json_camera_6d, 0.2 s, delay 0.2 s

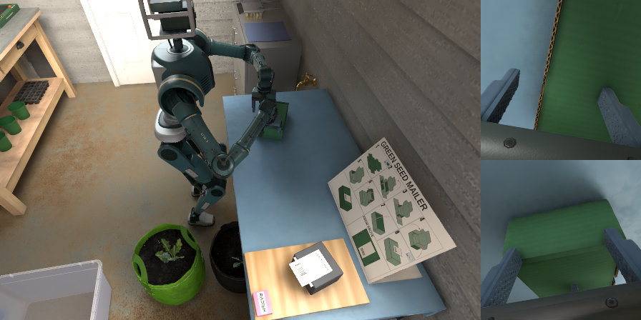R 134 -150 1313, 11 28 96, -97 -17 16, 90. L 116 -248 1396, 2 67 75, 97 17 -18, 85. Base. Camera 975, 0 -65 -76
{"right": {"position": [0.134, -0.150, 1.313], "rotation": [-0.202, 0.947, -0.251, -0.974, -0.166, 0.156], "gripper": 0.090}, "left": {"position": [0.116, -0.248, 1.396], "rotation": [0.247, -0.727, 0.641, 0.969, 0.170, -0.181], "gripper": 0.085}, "base": [0.000, 0.000, 0.000]}

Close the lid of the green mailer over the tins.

{"right": {"position": [0.134, -0.156, 1.304], "rotation": [-0.207, 0.940, -0.272, -0.973, -0.169, 0.154], "gripper": 0.090}, "left": {"position": [0.146, -0.298, 1.408], "rotation": [0.249, -0.617, 0.746, 0.968, 0.189, -0.166], "gripper": 0.088}, "base": [0.000, 0.000, 0.000]}
